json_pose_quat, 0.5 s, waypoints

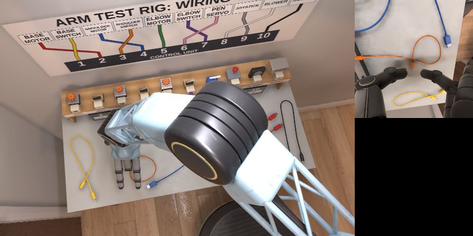R 599 443 83, -6 1 -100, -96 26 6, 29, tips 0 -27 157, 30 125 157, 0 25 160, -30 124 157. Base. Camera 362 338 1157, 28 -8 -96, -27 -96 0
{"arm": {"position": [0.599, 0.443, 0.083], "rotation": [0.022, 0.610, -0.792, -0.022], "gripper": 0.029, "thumb": [0.000, -0.027, 0.157], "index": [0.030, 0.125, 0.157], "middle": [0.000, 0.025, 0.160], "ring": [-0.030, 0.124, 0.157]}, "base": [0.000, 0.000, 0.000]}

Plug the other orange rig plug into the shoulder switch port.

{"arm": {"position": [0.599, 0.444, 0.043], "rotation": [0.020, 0.609, -0.793, -0.022], "thumb": [0.000, -0.027, 0.158]}}
